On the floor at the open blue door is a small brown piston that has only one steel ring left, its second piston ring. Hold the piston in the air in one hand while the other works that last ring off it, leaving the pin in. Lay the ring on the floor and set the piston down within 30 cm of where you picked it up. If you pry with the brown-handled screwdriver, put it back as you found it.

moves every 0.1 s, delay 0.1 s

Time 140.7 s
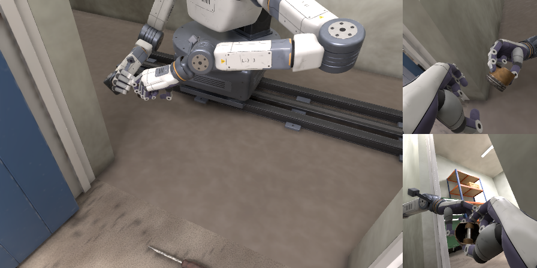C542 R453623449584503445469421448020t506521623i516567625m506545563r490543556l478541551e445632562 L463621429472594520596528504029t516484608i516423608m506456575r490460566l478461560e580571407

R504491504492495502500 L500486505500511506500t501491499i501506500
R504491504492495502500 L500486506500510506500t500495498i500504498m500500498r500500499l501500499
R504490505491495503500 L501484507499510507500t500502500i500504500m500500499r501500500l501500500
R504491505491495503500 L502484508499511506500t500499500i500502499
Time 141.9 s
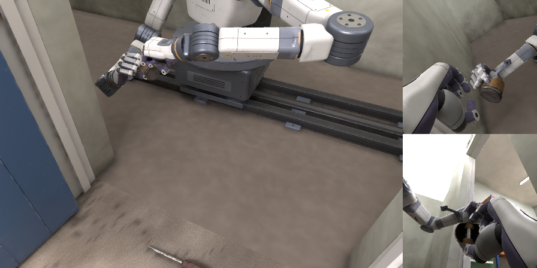C542 R459611456594496466488403478021t506521623i516567625m506545563r490543556l478541551e443628550 L465602441463588529579546460008t517469606i518437607m506456574r490460566l478461559e582567408

R504490505491494502500e494492489 L503489515497511502500
R504491504492494502500 L502490513497512501500
R504492504492495502500 L501492512498512501500
R504492503492496502500 L500493511498512500500
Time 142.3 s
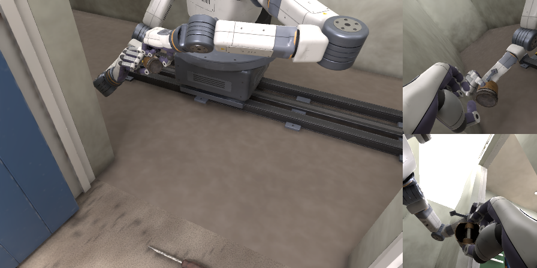C542 R461607458597496475493401489021t506521623i516567625m506545563r490543556l478541551e442625545 L467598447466589531570546446010t517471606i517435608m506457574r490460566l478461559e580569407

R503493503493496502500 L500494511499512500500
R503493503494496502500e494493494 L499495509499512499500
R503494503495497502500e492493497 L500496507500510499500e484507496
R502496502496498501500e493494498 L499497506500509499500
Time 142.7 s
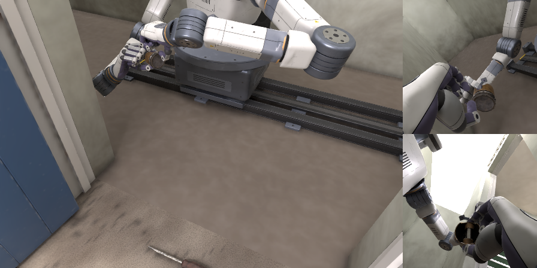C542 R462604460598496480496400499021t506521623i516567625m506545563r490543556l478541551e441623542 L467596451472590534560544434010t517471606i517435608m506457574r490460566l478461559e573574405

R501497501498498501500e497497498 L499498504500507499500
R500499500499499501500e499498498 L499499503500505499500
R500498500
hold
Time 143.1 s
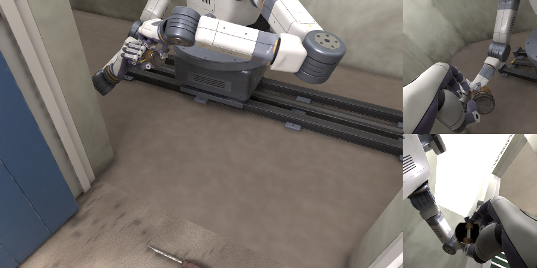C542 R463603461598497482497400502021t506521623i516567625m506545563r490543556l478541551e439621541 L467595453476590537555544429010t517471606i517435608m506457574r490460566l478461559e568576404

hold
hold
L500501501498500499500t500497500i500504500
L499501502497499497500t501495498i501505498m500500499r500500499
L499502503495498495500t500497500i500503500m500500501r500499500
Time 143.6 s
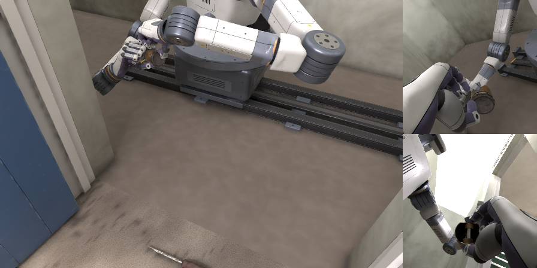C542 R463603461598497482497400502021t506521623i516567625m506545563r490543556l478541551e439621541 L467595453477590536555543428009t517470606i518436608m506457574r490460566l478461559e568576404

L499502503493498494500t501495498i501506497m500500499r500500499l500499499
Rt510544483 L499502504493499494500t500500501i500500501m500500501r500500501l501500500
L499502503495499495500t501497498i501504498m500500499r500500499l501500500
L500502502496499496500t500502501i500498501m500500501r500500501l500500501
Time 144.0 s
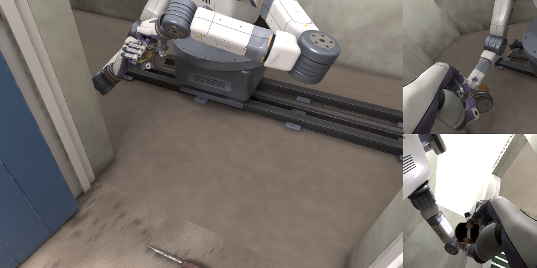C542 R463603461598497482497400502020t506521623i516567625m506545563r490543556l478541551e439621541 L466596454483595528559532426001t518465605i518441606m506457574r490460566l479461559e564576403

L500501501497499497500
hold
hold
Rt514543483
